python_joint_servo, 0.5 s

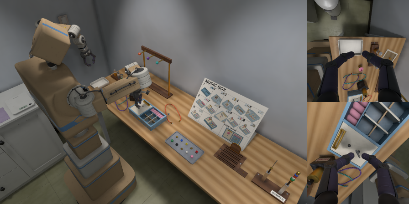R joints 98 17 -111 93 -69 1 -43, 414 -161 95, 7 1 -100, -87 -48 -6, 18, tips 0 -17 146, 0 17 147. L joints 127 55 -126 116 -73 3 -28, 397 392 200, 22 6 -97, 97 8 22, 18, tips 0 19 145, 0 -16 144. Torso joints 527. Base. Camera -205 -981 1069, 49 54 -69, 71 -70 -4
right.servo_j([1.703, 0.296, -1.935, 1.631, -1.205, 0.025, -0.746])
right.gripper.move(0.018)
right.move_thumb(0.000, -0.017, 0.146)
right.move_index(0.000, 0.017, 0.147)
left.servo_j([2.212, 0.960, -2.191, 2.022, -1.276, 0.049, -0.487])
left.gripper.move(0.018)
left.move_thumb(0.000, 0.019, 0.145)
left.move_index(0.000, -0.016, 0.144)
torso.move(0.527)
base.move(0.000, 0.000, 0.000)

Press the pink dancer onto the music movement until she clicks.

right.servo_j([1.734, 0.516, -1.942, 1.980, -1.144, -0.307, -0.653])
right.move_thumb(0.000, -0.018, 0.146)
right.move_index(0.000, 0.018, 0.146)
left.servo_j([2.216, 0.972, -2.195, 2.017, -1.283, 0.047, -0.501])
left.gripper.move(0.028)
left.move_thumb(0.000, 0.022, 0.146)
left.move_index(0.000, -0.022, 0.146)
base.move(0.000, 0.000, 0.001)
